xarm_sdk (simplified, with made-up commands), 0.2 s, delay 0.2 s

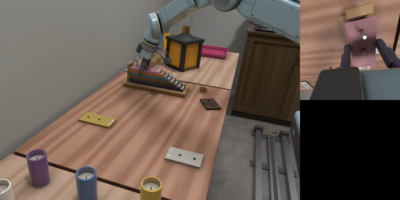R 727 -309 87, 30 1 -95, 0 -100 -1, 56. Base. Camera 359 673 459, 28 -85 -44, -94 -34 5
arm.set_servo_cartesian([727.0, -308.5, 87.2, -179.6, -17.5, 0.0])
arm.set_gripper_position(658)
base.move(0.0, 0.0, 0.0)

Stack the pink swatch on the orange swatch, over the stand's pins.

arm.set_servo_cartesian([727.0, -307.8, 86.9, -179.7, -17.5, 0.0])
arm.set_gripper_position(800)
base.move(0.0, 0.1, 0.0)
